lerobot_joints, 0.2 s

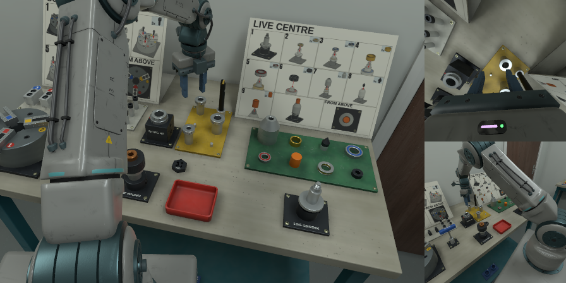R joints -8 49 -30 76 25 62 -58, 664 -102 108, -1 0 -100, 53 -85 -1, 47. Torso joints 553. Base. Camera -115 -136 635, 73 -3 -68, 0 -100 4
{"j1.pos": -7.9, "j2.pos": 48.9, "j3.pos": -30.2, "j4.pos": 76.2, "j5.pos": 25.4, "j6.pos": 62.3, "j7.pos": -57.8, "grip.pos": 43, "t1.pos": 553.3, "forward.pos": 0.0, "left.pos": 0.0, "turn_left.pos": 0.0}

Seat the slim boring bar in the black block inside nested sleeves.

{"j1.pos": -4.8, "j2.pos": 53.0, "j3.pos": -29.4, "j4.pos": 70.2, "j5.pos": 26.1, "j6.pos": 63.7, "j7.pos": -58.4, "grip.pos": 43, "t1.pos": 553.8, "forward.pos": 0.1, "left.pos": 0.0, "turn_left.pos": 0.0}
